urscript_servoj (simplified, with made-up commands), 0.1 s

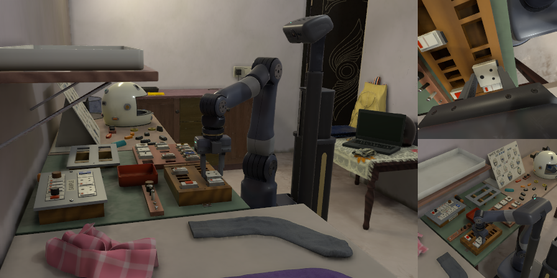R joints -38 2 98 0 80 -54, 305 189 49, 0 0 -100, -100 -3 0, 48. Torso joints 309. Base. Camera 614 1330 462, -24 -94 -25, -97 25 1
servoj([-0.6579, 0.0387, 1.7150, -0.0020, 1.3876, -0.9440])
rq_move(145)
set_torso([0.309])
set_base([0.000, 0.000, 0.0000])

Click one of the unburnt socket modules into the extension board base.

servoj([-0.6574, 0.0423, 1.7296, -0.0020, 1.3691, -0.9444])
rq_move(166)
